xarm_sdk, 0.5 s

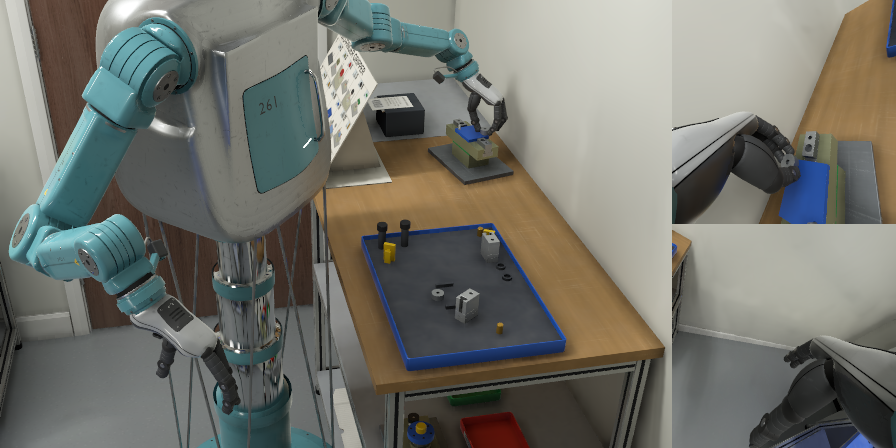R 287 -482 1093, 0 0 -100, 100 0 0, 96, tips 15 -12 123, 21 106 124, 4 106 125. L 211 741 959, 0 0 -100, -99 -12 0, 16, tips 16 -32 123, 24 -63 125, 6 -63 124. Base. Camera 910 -1150 1888, -44 73 -52, 86 51 -1
right.set_servo_cartesian([286.6, -482.2, 1093.3, -180.0, 0.0, 90.0])
right.set_gripper_position(850)
right.move_thumb(15.0, -12.0, 123.1)
right.move_index(21.2, 105.6, 124.3)
right.move_middle(4.0, 106.3, 125.3)
left.set_servo_cartesian([210.7, 740.9, 958.8, -179.9, 0.1, -83.3])
left.set_gripper_position(141)
left.move_thumb(16.4, -31.9, 123.4)
left.move_index(23.7, -62.8, 124.8)
left.move_middle(5.9, -63.0, 124.2)
base.move(0.0, 0.0, 0.0)

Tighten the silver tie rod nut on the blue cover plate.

right.set_servo_cartesian([286.7, -482.1, 1093.3, -180.0, 0.0, 90.0])
left.set_servo_cartesian([211.4, 741.3, 958.9, -180.2, -0.1, -70.9])
left.set_gripper_position(158)
left.move_thumb(16.2, -30.4, 123.4)
left.move_index(24.1, -64.2, 124.8)
left.move_middle(6.1, -64.7, 124.3)
base.move(0.0, 0.1, 0.0)
